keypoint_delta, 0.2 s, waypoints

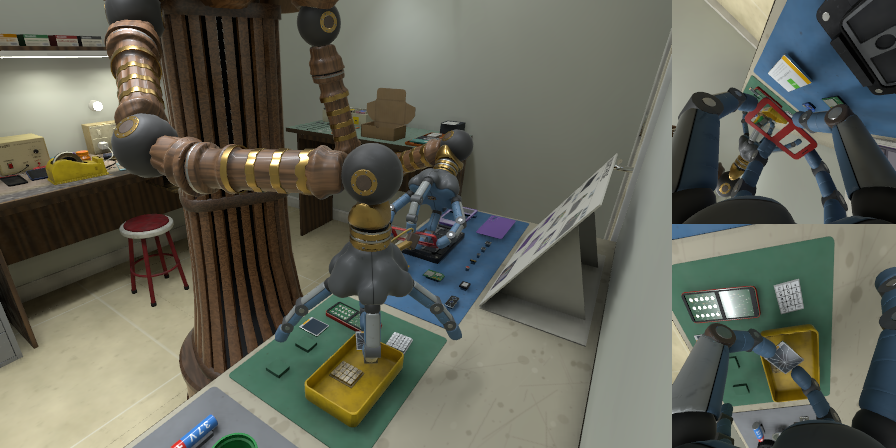R 55 434 503, 2 100 0, 0 0 -100, 37, tips 0 -28 163, 140 0 160, 0 29 163, -139 0 161. L 184 385 798, -45 57 -69, 38 82 43, 41, tips 0 30 178, 62 1 178, 0 -31 178, -61 0 178. Camera 484, 0 41 91, 100 -1 0

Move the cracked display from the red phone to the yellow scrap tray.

R499520452520500478484500514t500516488i500500500m500477484r500500500 L500500500495488494506512507t501473484i447499477m501545469r552500477
